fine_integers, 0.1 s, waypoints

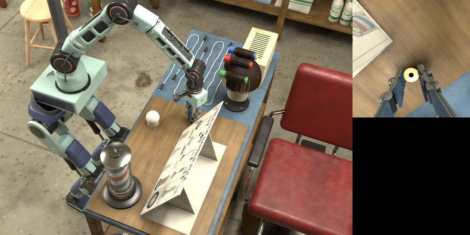R 547 82 39, 0 0 -100, -90 44 0, 26. Base. Camera 900 -1014 1446, -23 59 -77, 93 38 1
54732,8213,3863,16597,-26674,12,2551,0,0,0

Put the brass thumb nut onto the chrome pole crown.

54598,8168,4563,16555,-26686,80,2365,-7,14,2
